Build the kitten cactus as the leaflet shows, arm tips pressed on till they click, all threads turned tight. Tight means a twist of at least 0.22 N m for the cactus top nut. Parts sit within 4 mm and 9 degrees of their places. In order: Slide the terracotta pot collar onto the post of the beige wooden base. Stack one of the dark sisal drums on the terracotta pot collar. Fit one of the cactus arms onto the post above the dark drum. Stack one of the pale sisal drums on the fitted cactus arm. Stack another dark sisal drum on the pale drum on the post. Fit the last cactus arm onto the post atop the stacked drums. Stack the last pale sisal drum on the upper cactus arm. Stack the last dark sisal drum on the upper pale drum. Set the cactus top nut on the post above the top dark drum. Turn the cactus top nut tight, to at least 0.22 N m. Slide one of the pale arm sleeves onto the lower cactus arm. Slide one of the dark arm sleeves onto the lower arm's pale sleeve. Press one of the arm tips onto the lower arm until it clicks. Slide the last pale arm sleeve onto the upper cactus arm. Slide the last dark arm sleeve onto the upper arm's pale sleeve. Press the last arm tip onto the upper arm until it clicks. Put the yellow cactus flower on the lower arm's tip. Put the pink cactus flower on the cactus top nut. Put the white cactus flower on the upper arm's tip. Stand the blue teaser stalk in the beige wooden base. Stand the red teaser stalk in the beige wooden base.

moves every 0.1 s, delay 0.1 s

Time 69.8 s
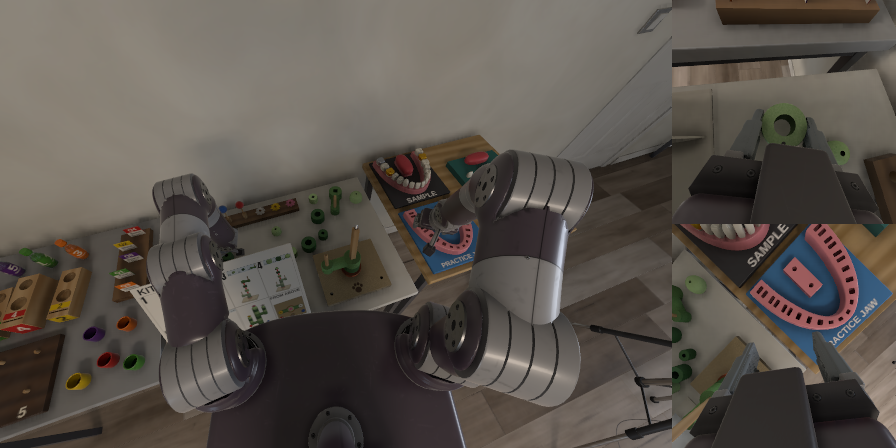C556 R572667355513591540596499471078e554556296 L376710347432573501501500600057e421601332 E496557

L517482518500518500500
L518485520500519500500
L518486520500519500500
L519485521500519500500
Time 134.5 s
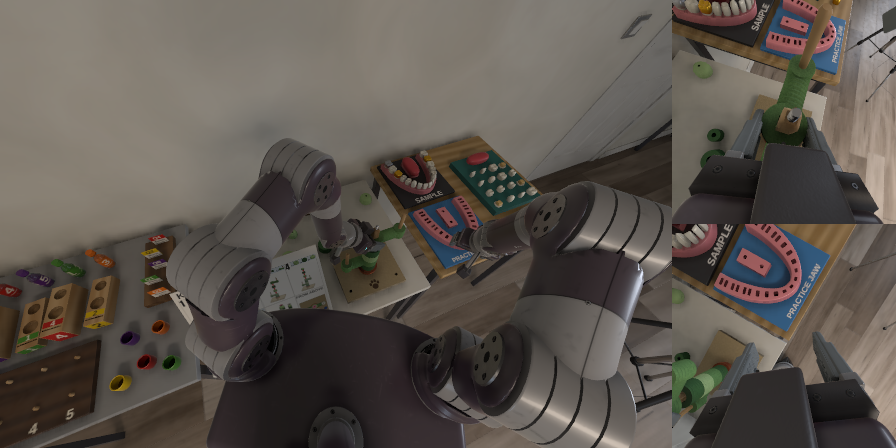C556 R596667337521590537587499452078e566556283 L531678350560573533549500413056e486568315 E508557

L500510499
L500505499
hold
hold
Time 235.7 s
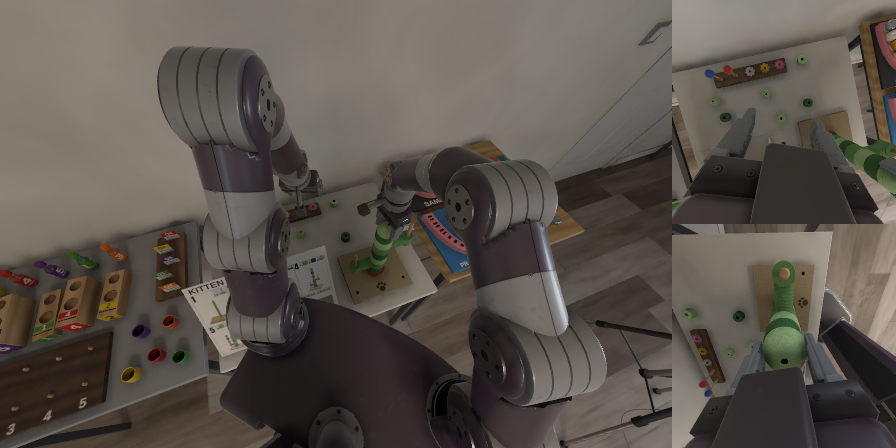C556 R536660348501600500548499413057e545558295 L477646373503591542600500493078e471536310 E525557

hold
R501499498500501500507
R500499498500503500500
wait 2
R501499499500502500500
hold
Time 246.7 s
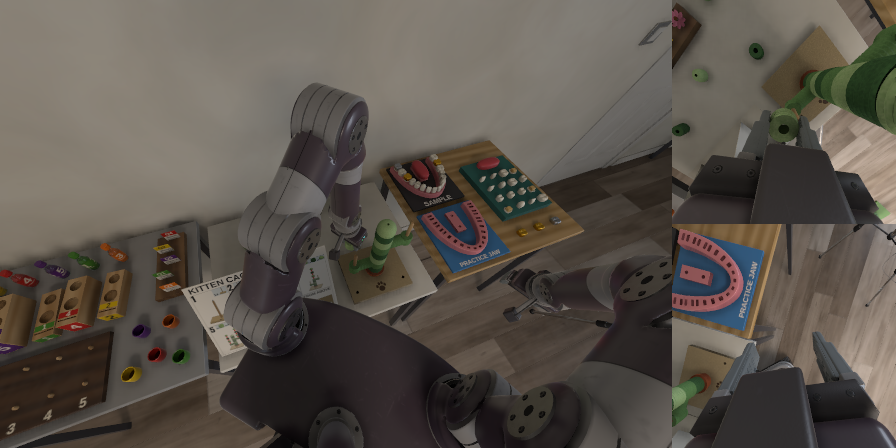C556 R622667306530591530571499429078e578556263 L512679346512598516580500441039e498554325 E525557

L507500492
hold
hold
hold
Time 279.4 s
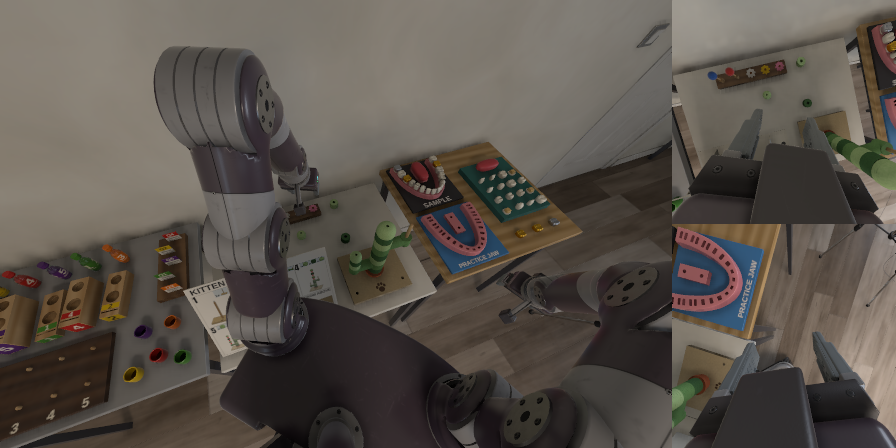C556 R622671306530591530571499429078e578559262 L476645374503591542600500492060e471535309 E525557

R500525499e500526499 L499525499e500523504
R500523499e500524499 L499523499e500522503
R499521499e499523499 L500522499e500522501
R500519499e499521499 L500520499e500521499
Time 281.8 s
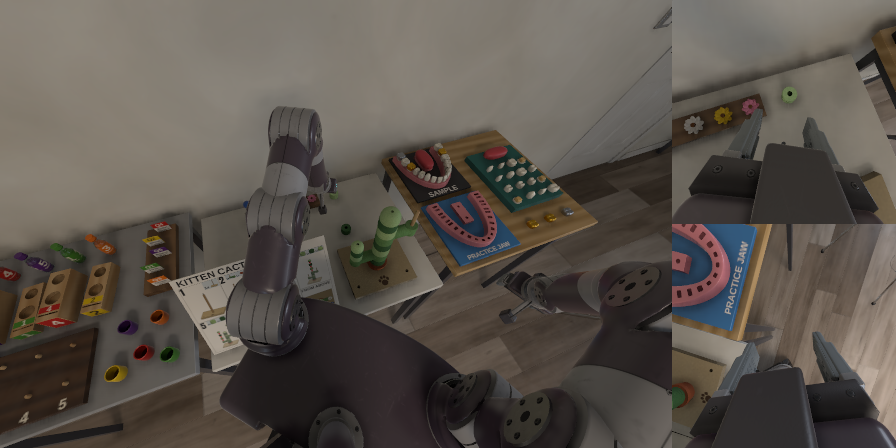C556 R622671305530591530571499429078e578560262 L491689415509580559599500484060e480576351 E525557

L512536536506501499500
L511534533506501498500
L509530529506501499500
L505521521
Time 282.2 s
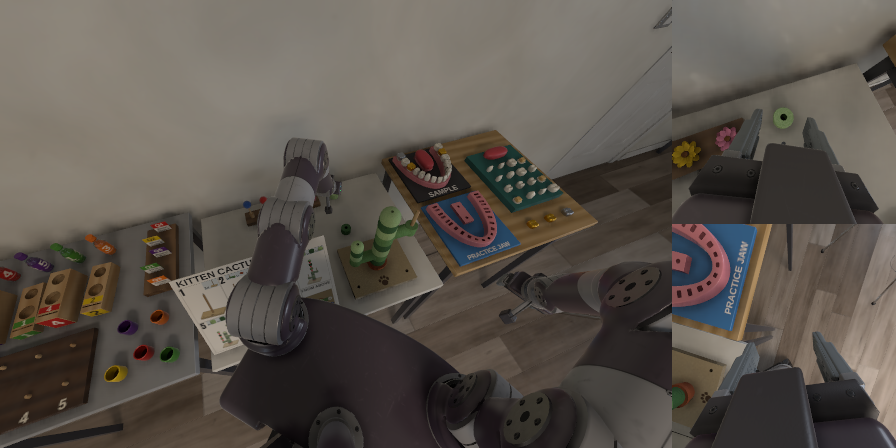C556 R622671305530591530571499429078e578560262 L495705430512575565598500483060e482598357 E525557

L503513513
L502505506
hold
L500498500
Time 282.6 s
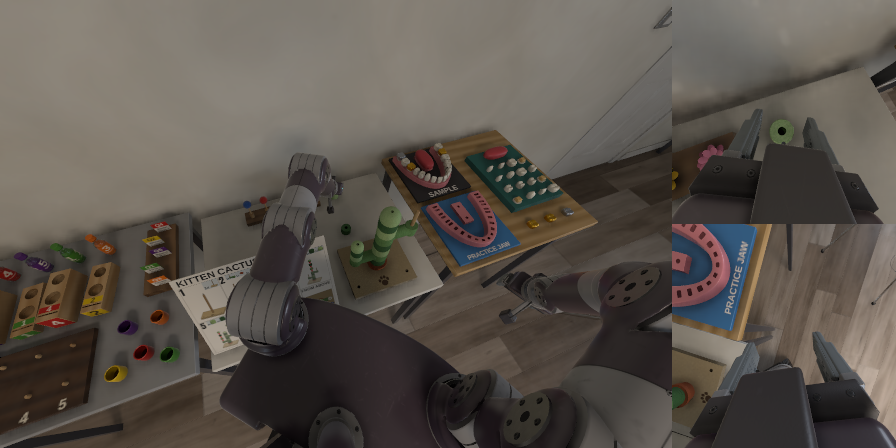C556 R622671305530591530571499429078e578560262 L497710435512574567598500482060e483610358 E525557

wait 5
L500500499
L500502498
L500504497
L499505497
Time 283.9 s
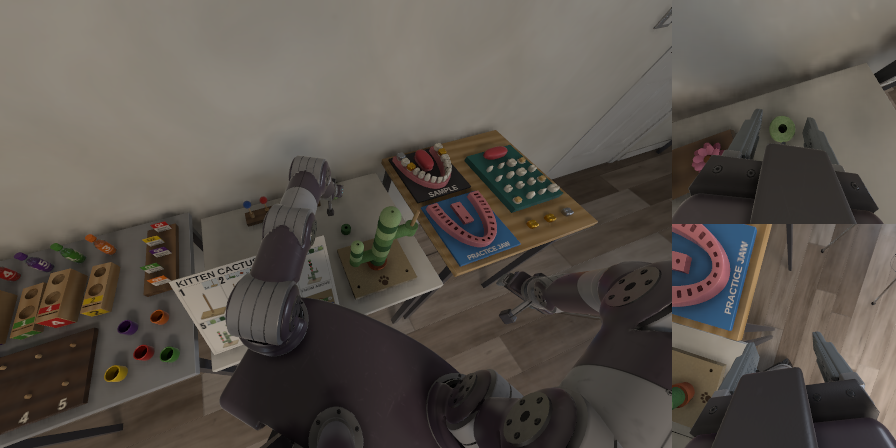C556 R622671305530591530571499429078e578560262 L497713434512574567598500482060e483612358 E525557

L499504499
L500505499
L500505499
L500504499
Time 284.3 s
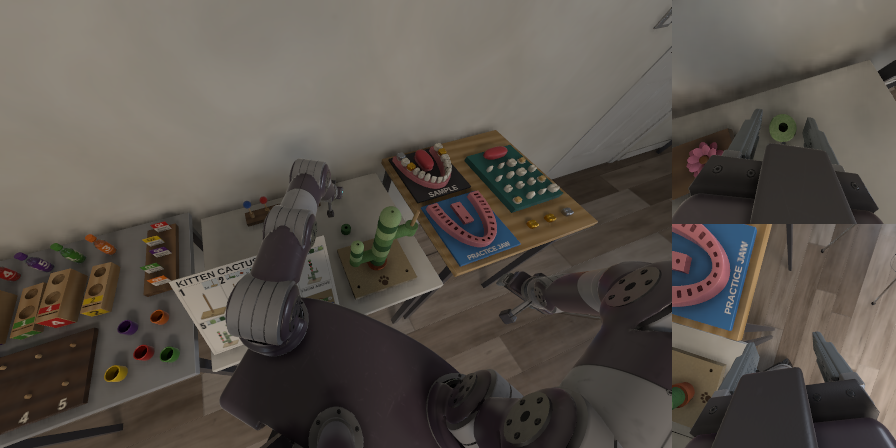C556 R622671305530591530571499429078e578560262 L497716434512573567598500482060e483615358 E525557

L499504499
L499505499
L500505499
L500504500
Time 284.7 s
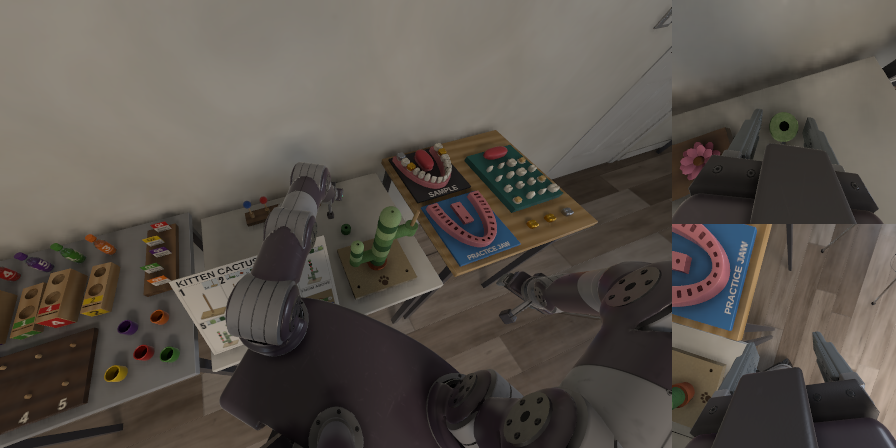C556 R622671305530591530571499429078e578560262 L497718434512574567598500482060e483617358 E525557

L500504499
hold
L500500499
L500499500500500499460
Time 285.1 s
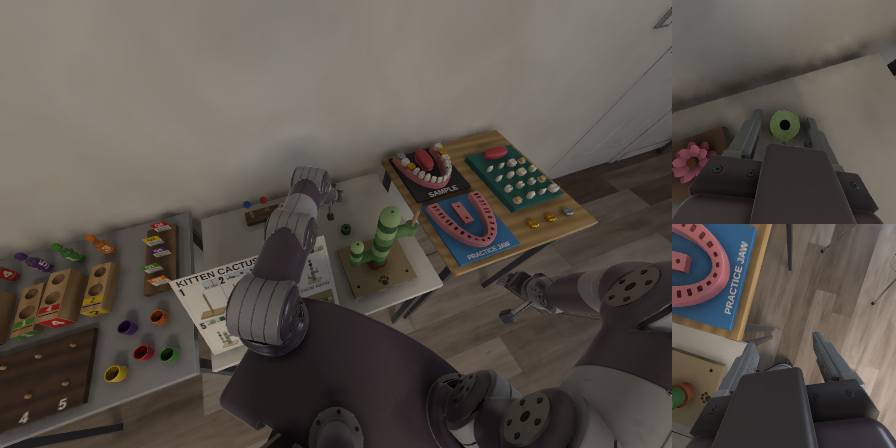C556 R622671305530591530571499429078e578560262 L497720434512573567598500482060e483619357 E525557

L500499500500500499460
L499498499500500500460
L499499499500500500490
L500499499501500500490
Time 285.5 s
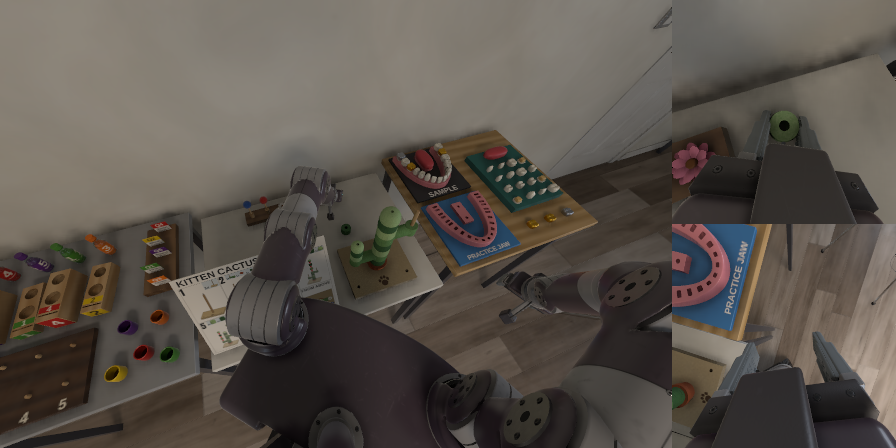C556 R622671305530591530571499429078e578560262 L497720434512574567598500482038e483619358 E525557

L500499499501500500490
L500499499500500500500
hold
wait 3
L500487500
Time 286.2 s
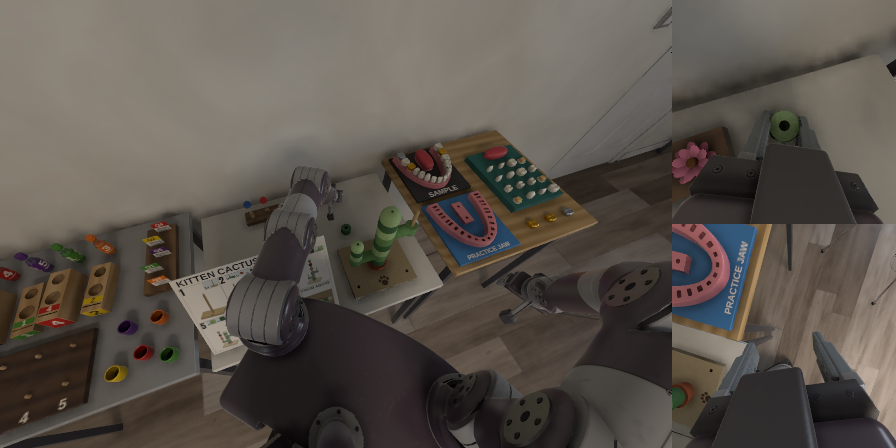C556 R622671305530591530571499429078e578560262 L497720434512573567598500482038e483620358 E525557

L500474500
L499461499500497500500
L499451499500493500500
L500447498499491500500
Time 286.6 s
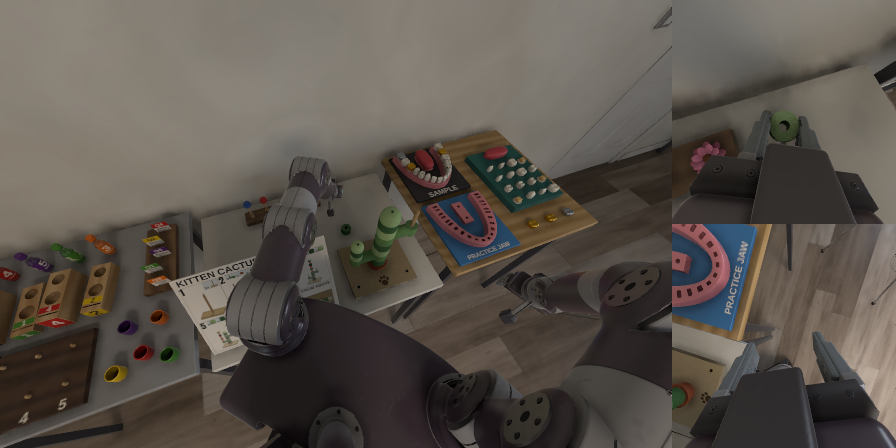C556 R622671305530591530571499429078e578560262 L497711434511573568599500484038e483609358 E525557

L502446497499490500500
L506447495500490500500
L510448493500491500500
L516450490500492500500
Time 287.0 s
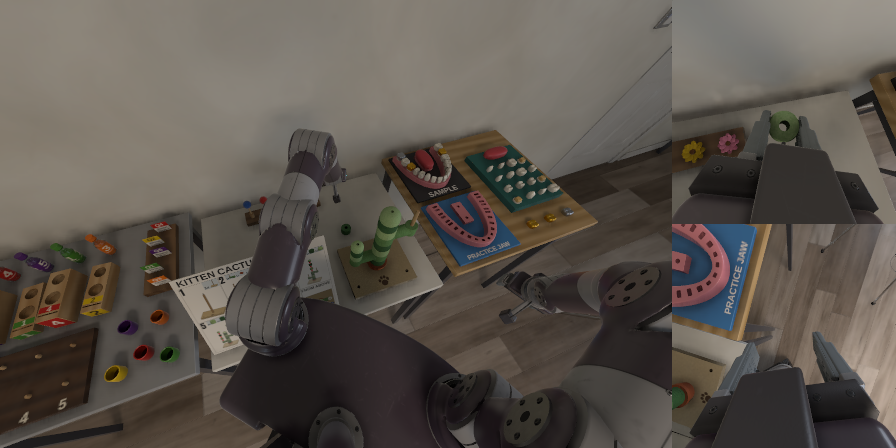C556 R622671305530591530571499429078e578560262 L498688433502573568600499498038e487589354 E525557

L521453487500493500500
L527457484500494500500
L532464481499496500500
L537470479499497500500
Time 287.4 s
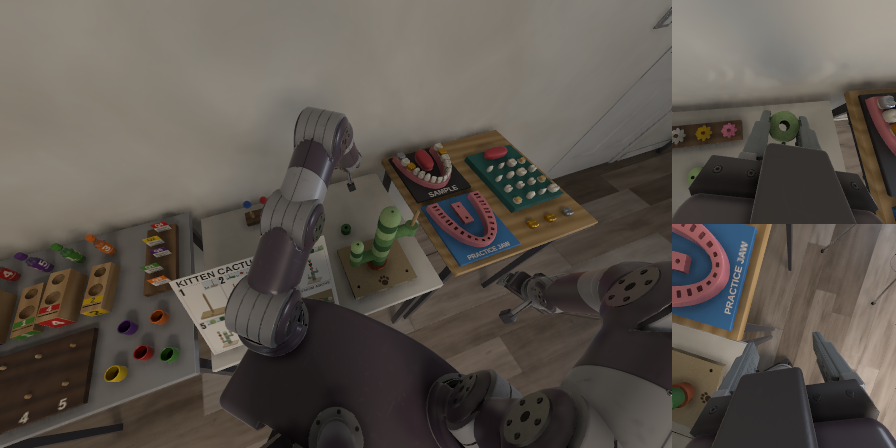C556 R622671305530591530571499429078e578560262 L507668428494573568600500509038e494573346 E525557

L540474476500497500500
L539476473500498500500
L537477469500498500500
L534477465500498500500
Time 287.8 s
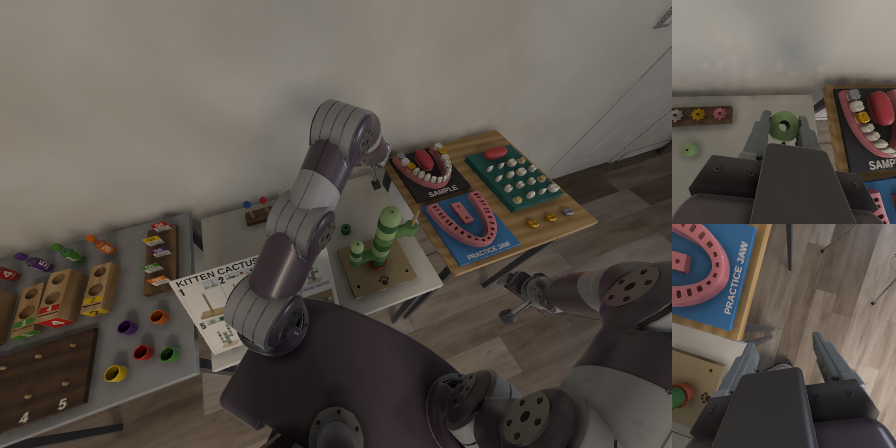C556 R622671305530591530571499429078e578560262 L523657419491573568599500513038e502565336 E525557

L532478462499498499500
L529479460499498499500
L526480458499498500500
L524481456499498500500
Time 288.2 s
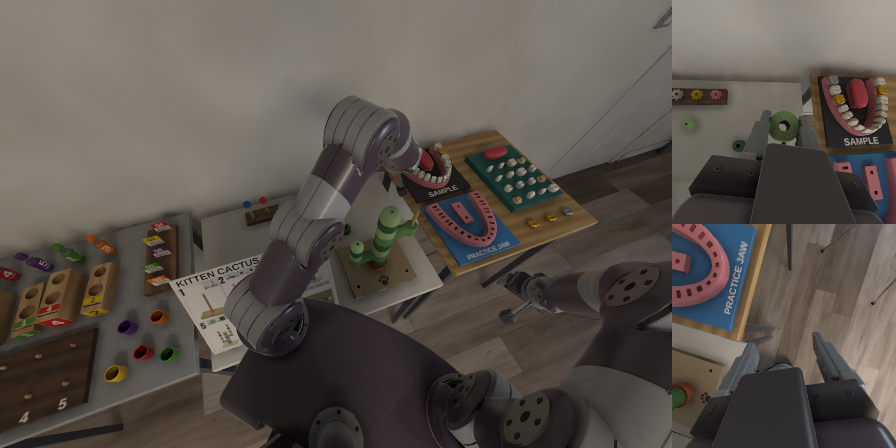C556 R622671305530591530571499429078e578560262 L536647403490573568599499515038e509558325 E525557

L521482455500498500500
L519483453500498500500
L518483452
L518485452499499500500
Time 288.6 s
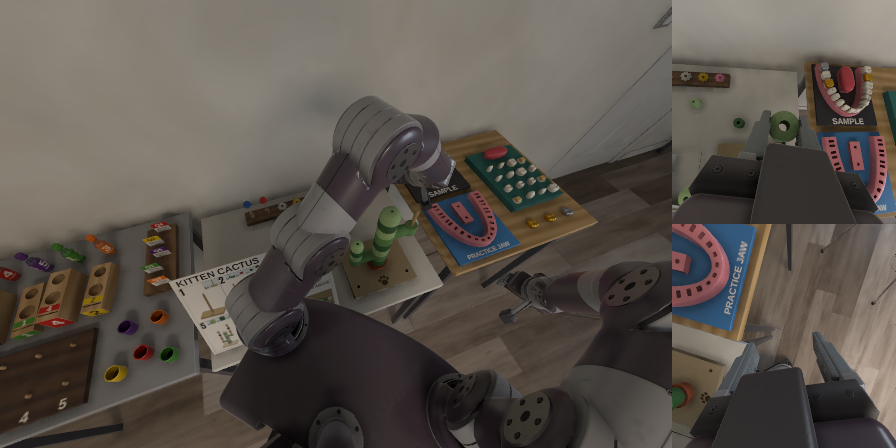C556 R622671305530591530571499429078e578560262 L546639384488573568598500518038e512551313 E525557

L518489452499499500500
L517495456
L514501462
L509507475
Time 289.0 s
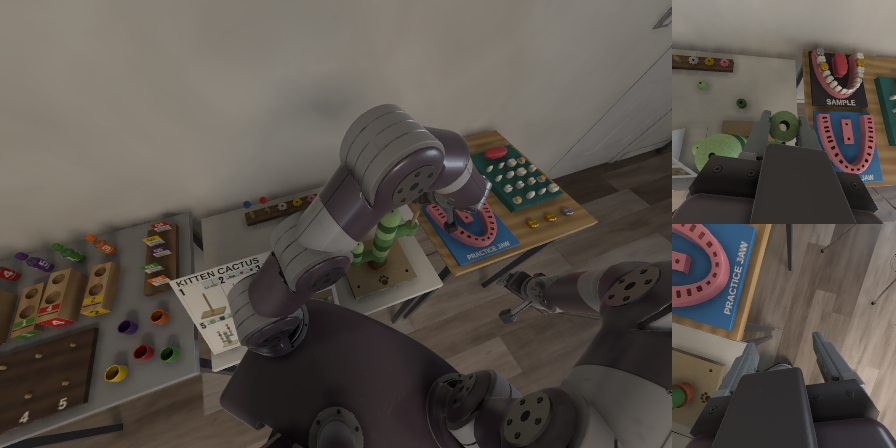C556 R622671306530591530571500429078e578560263 L554635365487573567598500519038e514548302 E525557

L504510487
L501507495
L499503499
hold
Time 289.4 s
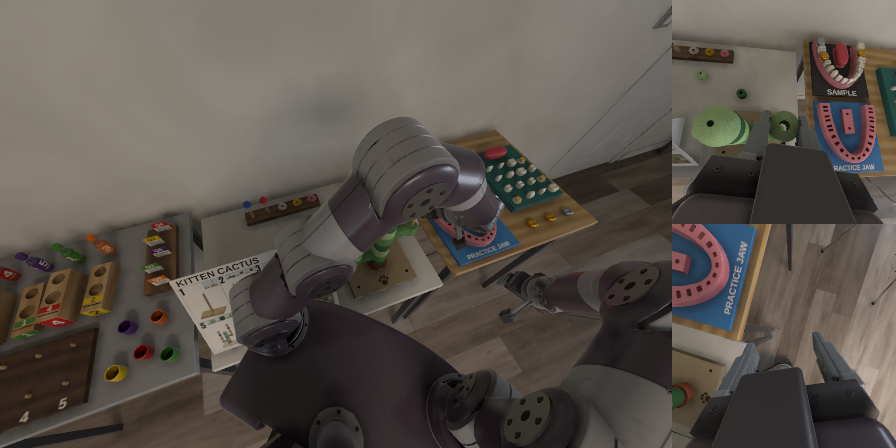C556 R622671306530591530571500429078e578560263 L557638358487573567598500519038e516549299 E525557

hold
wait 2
L498499499
hold
hold
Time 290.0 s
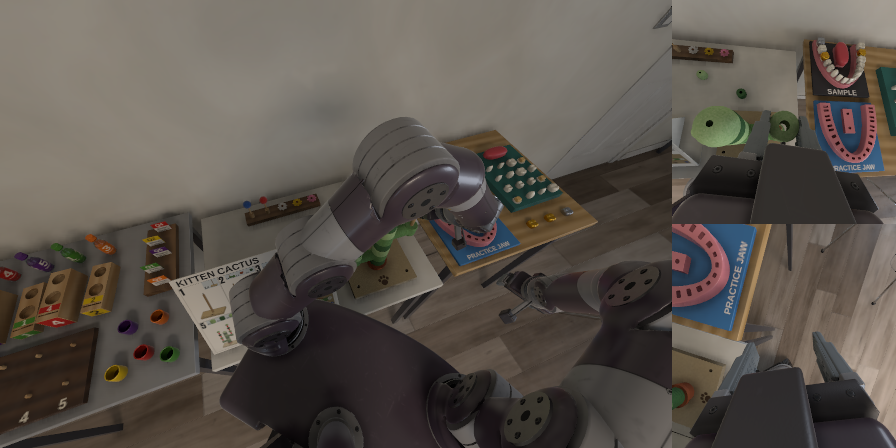C556 R622671306530591530571500429078e578560263 L557638358487573567598500519038e516549299 E525557

L498498500
hold
hold
hold
L497504499
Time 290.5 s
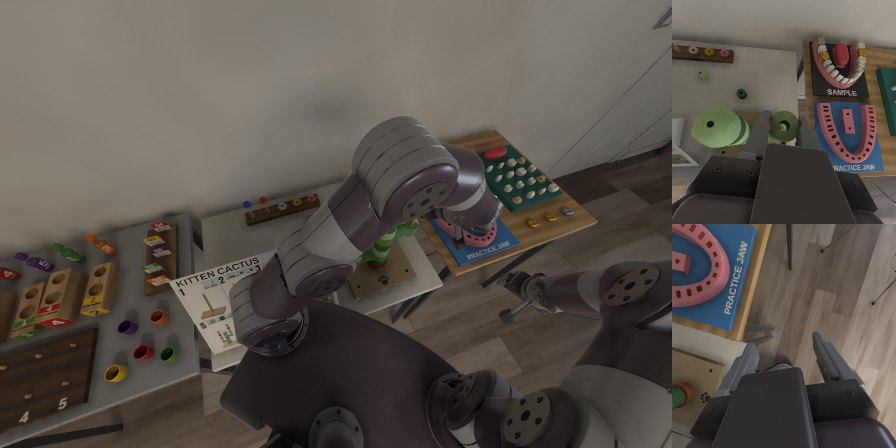C556 R622671306530591530571500429078e578560263 L557638358487573567598500519038e516549299 E525557

L496509499
L497512500
L498515500
L499526500
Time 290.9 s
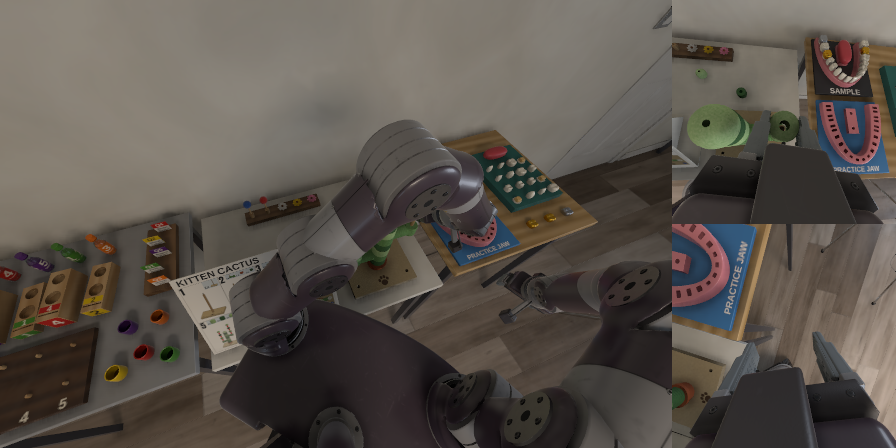C556 R622671306530591530571500429078e578560263 L556642358487573567598500519038e518551300 E525557

L498536499
L498532500
L498524499
L498517499
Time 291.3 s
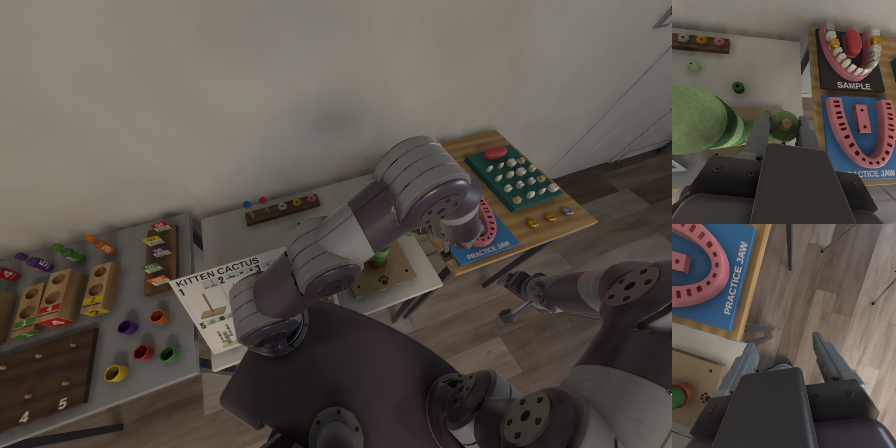C556 R622671306530591530571500429078e577560262 L556656358487573567598500519038e524557302 E525557

L499511499
L499505500
hold
hold
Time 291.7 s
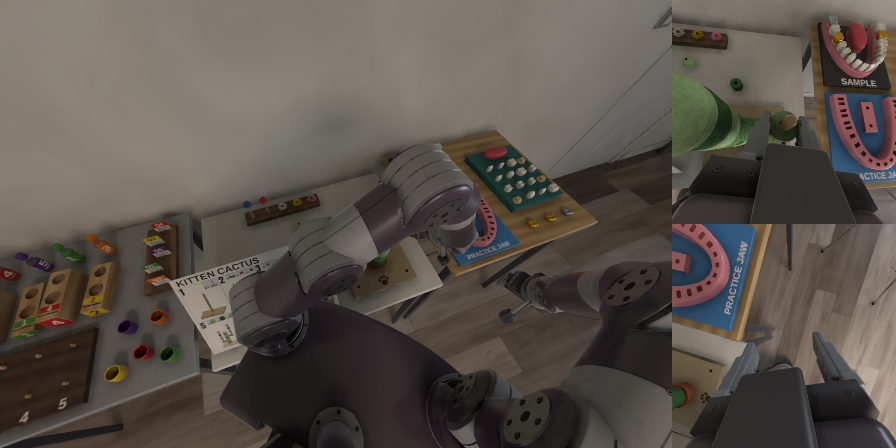C556 R622671305530591530571500429078e578560262 L556660358487573567598500519038e526561303 E525557

L498499499500500500522
hold
hold
L499499500
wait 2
L500490491
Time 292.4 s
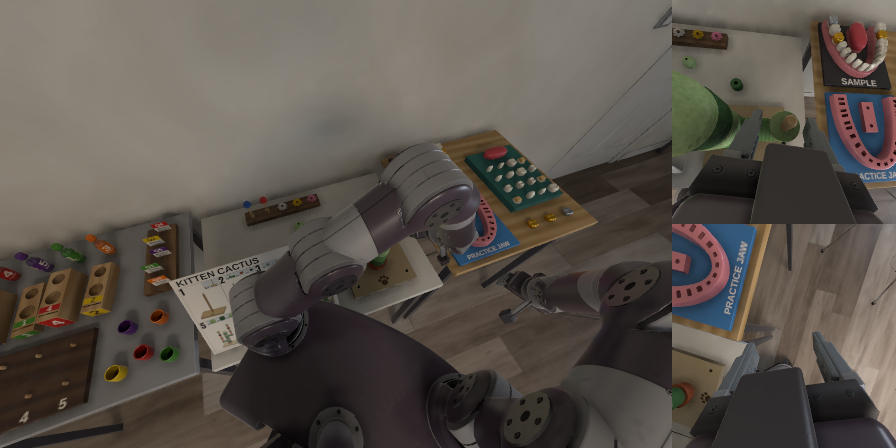C556 R622671305530591530571500429078e578560262 L556660358487573567598500519060e526561303 E525557

L502480483500500499500
L504469478501504498500
L505462478502508496500
L503456487504510493500
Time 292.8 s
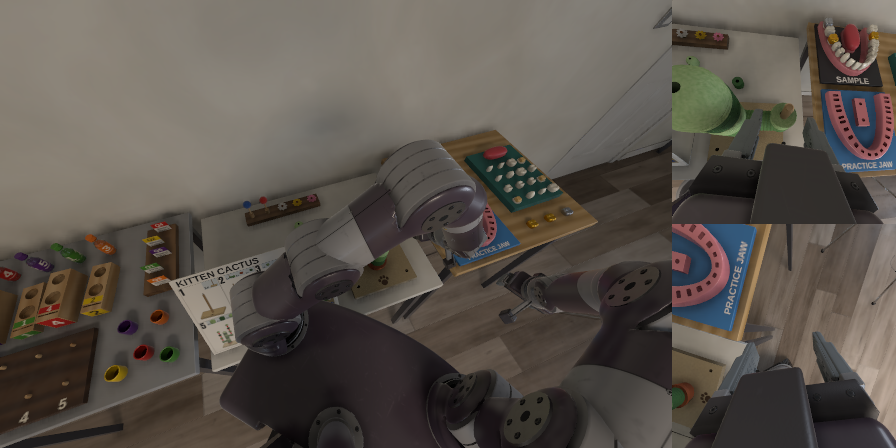C556 R622671305530591530571500429078e577560262 L557653352490573568599498517060e523555298 E525557

L499453500505511492500
L490460516504510492500
L481473530503506493500
L475490539502503496500
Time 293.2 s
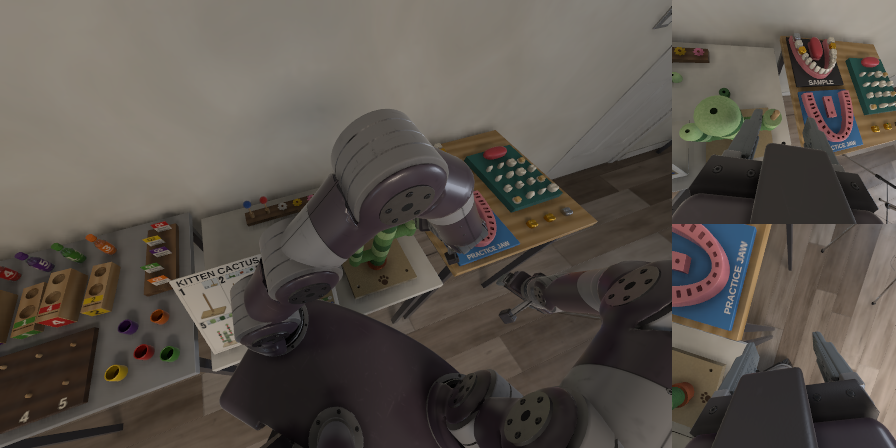C556 R622671306530591530571500429078e578560263 L557634352509569572599487501060e508543294 E525557

L471505542
L466514539499501501500
L462518532497501502500
L455520523495500503500
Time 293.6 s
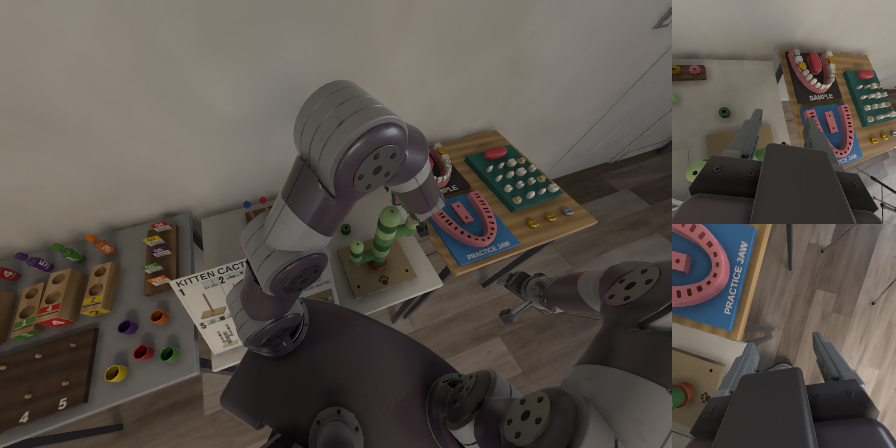C556 R622671305530591530571500429078e578560262 L545635369514568572599484497060e501541302 E525557

L451520514494500504500
L450520505492501504500
L450521498490501504500
L452527496489500504500e486502517
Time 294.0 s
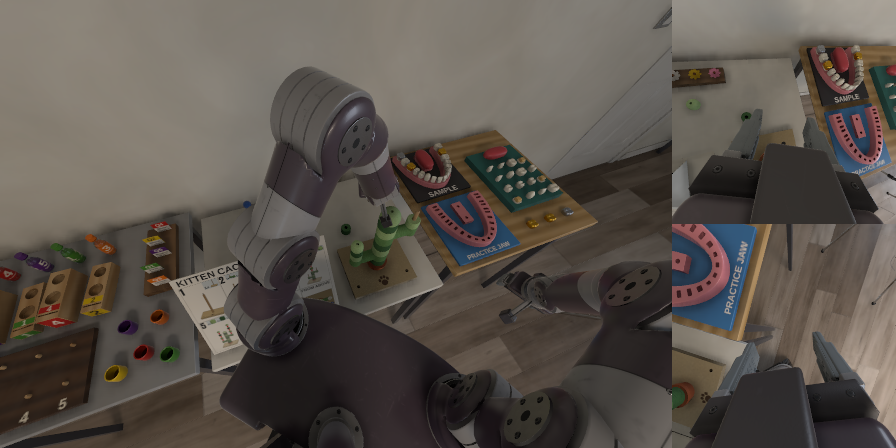C556 R622671305530591530571500429078e578560262 L526644376511576565599488497060e494541309 E525557

L458534497488500504500e491509525
L467543501486502504500e496518534
L478548505486504503500e500527539
L489550509488506503500e503533541
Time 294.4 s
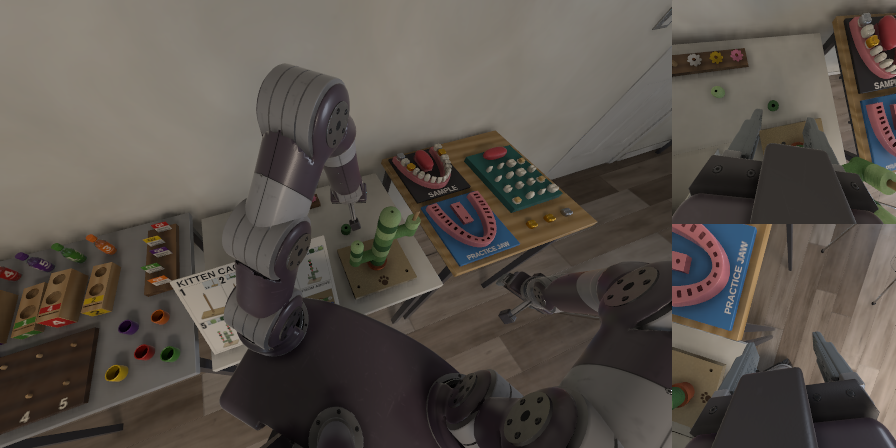C556 R622671306530591530571500429078e578560263 L508659375508587549600493497060e490546320 E525557

L497550511489508503500e506538539
L502551512490510503500e507541537
L506549512491511502500
L507550513492512503500
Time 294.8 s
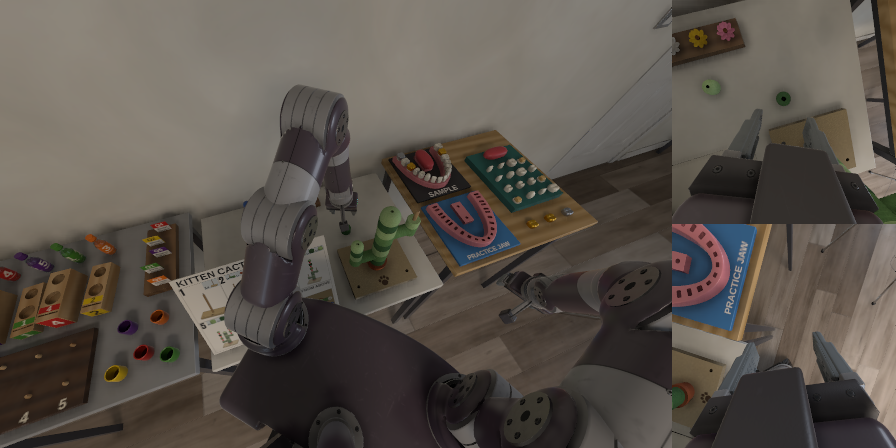C556 R622671305530591530571500429078e578560262 L506681380508594532599496486060e491561337 E525557

L506548514494512503500
L506544512496511504500
L506538510497509504500
L505528507499506502500
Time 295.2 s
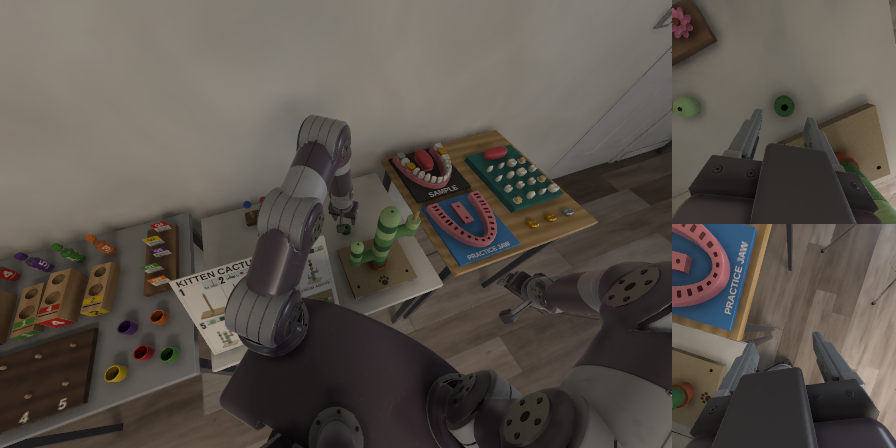C556 R622671305530591530571500429078e578560262 L508703385508598519595498470060e494581349 E525557

L503517505
L502508502501501500500
hold
hold
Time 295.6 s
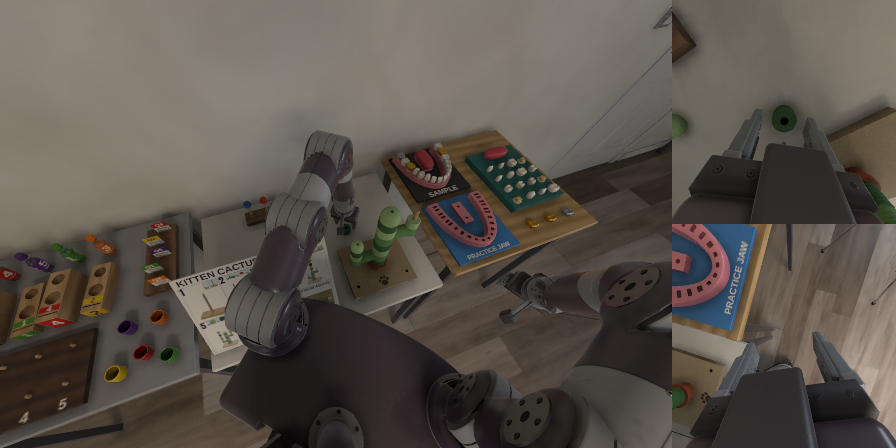C556 R622671305530591530571500429078e578560262 L509712387507598517594500465060e495591351 E525557

hold
hold
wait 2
L501499500
hold
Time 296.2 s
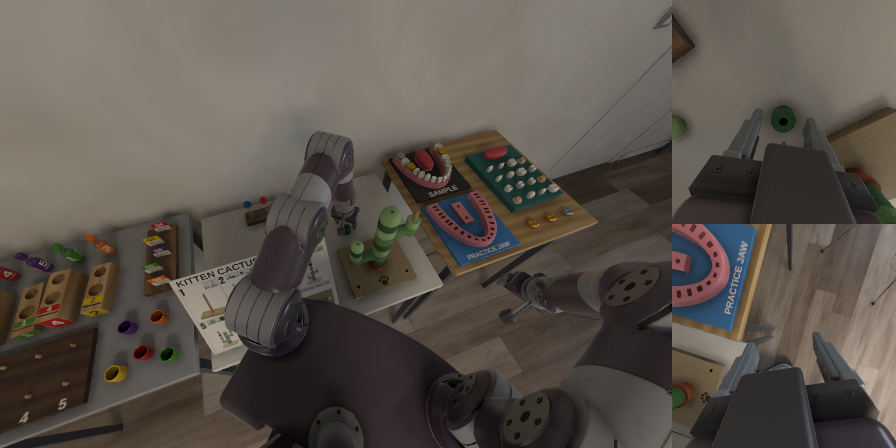C556 R622671305530591530571499429078e578560262 L509712387507598518593500464060e496591351 E525557

L500499499
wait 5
L499500499
L499502498
L499504497
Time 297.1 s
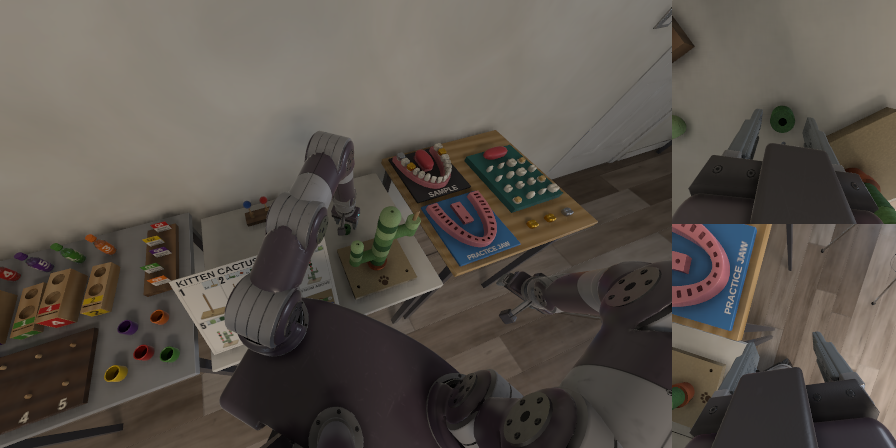C556 R622671305530591530571499429078e578560262 L509712387507598518593500464060e496591351 E525557

L499504497
L499504498
L499505498
L499505498
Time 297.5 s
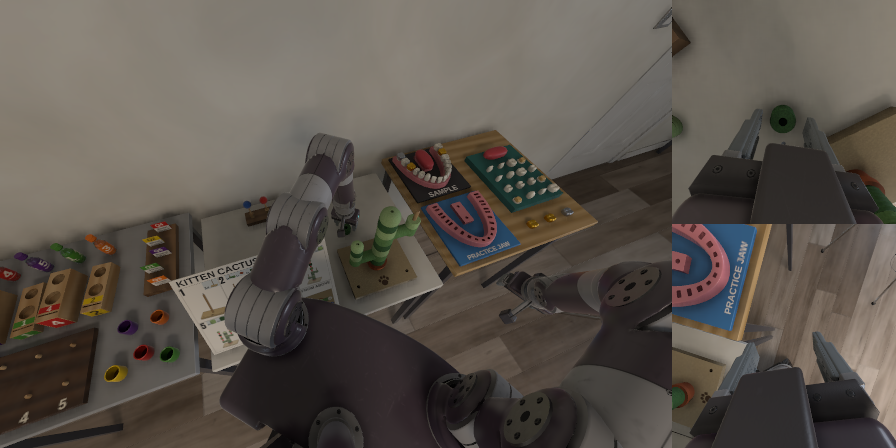C556 R622671305530591530571499429078e578560262 L509714386507598518593500464060e496592352 E525557

L499505498
L499505499
L500505499
L500505499
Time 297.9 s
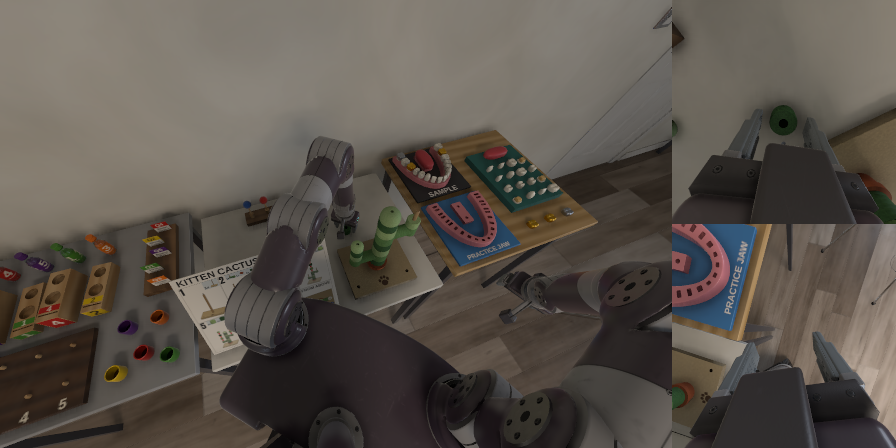C556 R622671305530591530571499429078e578560262 L509717386507598518593500464060e496595352 E525557

L500504500
L499504500
L499505499
L500505499
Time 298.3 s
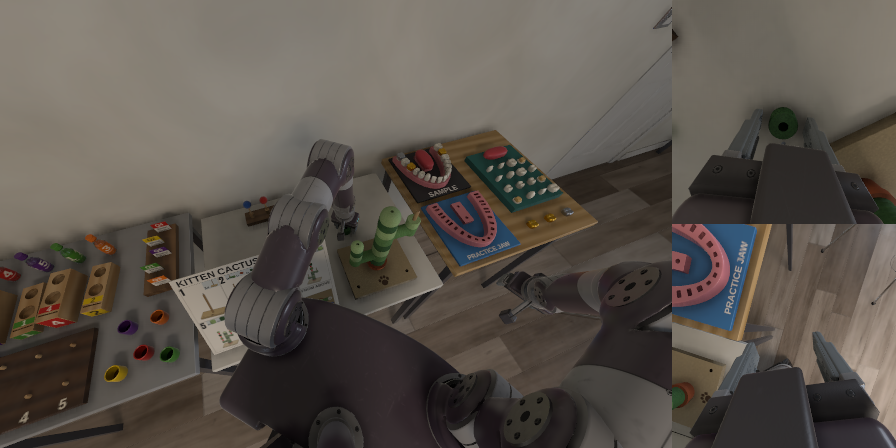C556 R622671305530591530571500429078e578560262 L509719386507598518593500464060e496597353 E525557

L500504500
hold
hold
L499499499500500500460
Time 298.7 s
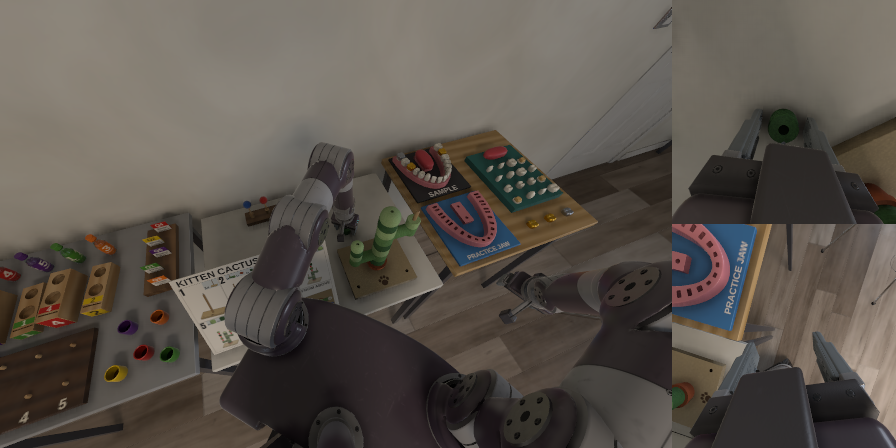C556 R622671305530591530571499429078e578560262 L509721386507598518593500464060e496599353 E525557

L499499499500500500460
L500499499500500500460
L500499499500500500490
L500499500500500500490
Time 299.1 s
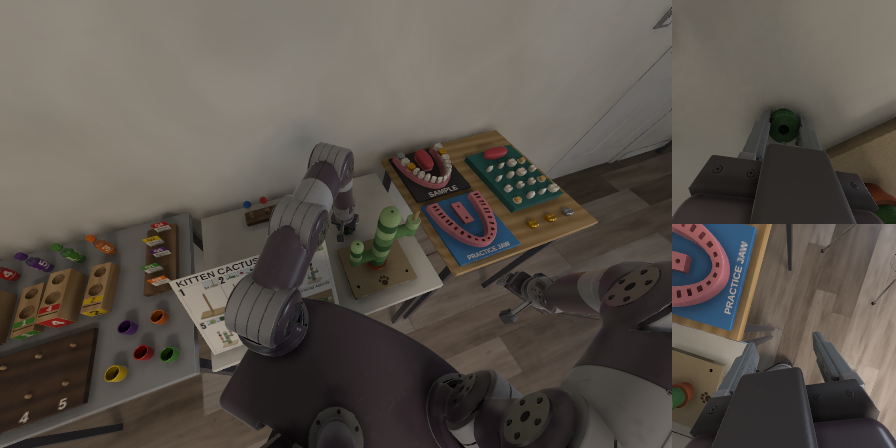C556 R622671305530591530571499429078e578560262 L509721386507598517593500464038e496599353 E525557

L499499500500500500490
hold
hold
L500499499
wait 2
L500487499
